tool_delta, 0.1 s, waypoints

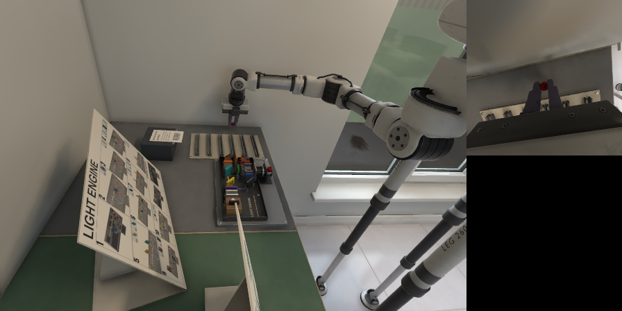R 51 548 972, -3 98 21, 100 1 10, 15. Base. Camera 1389, 6 60 80, 100 -10 0

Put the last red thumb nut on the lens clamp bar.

R489507430506500475486 B500500500
